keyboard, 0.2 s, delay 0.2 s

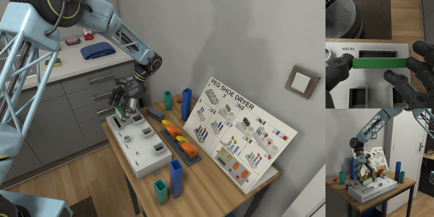R -217 609 726, -54 81 -22, -46 -7 88, 85, tips 0 -55 175, 30 61 178, 0 54 179, -30 19 178. Base. Camera 753, -2 64 77, 100 3 0

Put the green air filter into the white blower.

> a14 f8 s7 i1 e1 j2 x15
